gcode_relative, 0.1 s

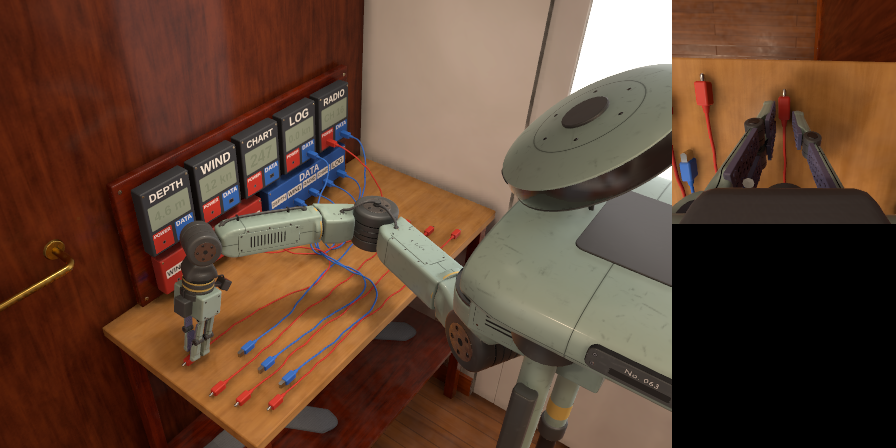R 752 228 834, 0 24 -97, 100 2 0, 20. Base. Camera -35 736 1832, 50 -62 -61, -78 -63 0

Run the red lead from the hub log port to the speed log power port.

G91 G1 X0.4 Y0.0 Z-3.2
